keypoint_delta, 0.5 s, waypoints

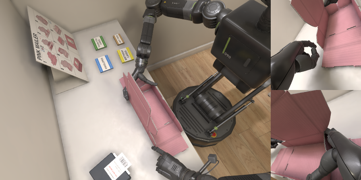R 2 730 403, 42 41 -81, -91 14 -40, 96, tips 17 -34 109, 21 126 110, 4 128 111, -13 127 107, -30 123 86. L 81 755 94, -20 96 17, 76 26 -59, 0, tips 32 -78 94, 29 -110 121, 5 -40 64, -10 -37 59, -22 -37 54. Base. Camera 781, -4 86 50, 100 5 0

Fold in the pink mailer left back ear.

R499509502497505498496499499t484510505i499497502m500499501r500500501l500500499 L503489565543504467539513464t500500500i500500501m500500500r500499499l500500500 B500500500
